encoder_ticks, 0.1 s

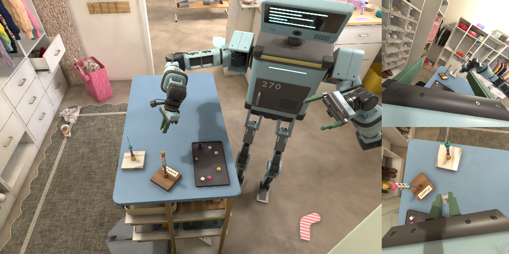R joints 86 70 -66 100 -115 91 71, 500 -488 199, 27 -26 -93, -69 -72 0, 15. L joints 55 33 -11 135 -114 63 25, 445 118 430, 60 -80 -7, -76 -60 27, 110. Torso joints 491. Base. Camera 1242 -81 1046, -67 -24 -71, -34 94 -1
3026,2844,1300,3190,736,3087,2855,15,2669,2427,1919,3583,749,2763,2337,110,491,0,0,2048

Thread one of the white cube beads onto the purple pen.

3050,2805,1308,3102,716,3129,2893,10,2668,2427,1919,3583,750,2762,2336,110,491,0,0,2048
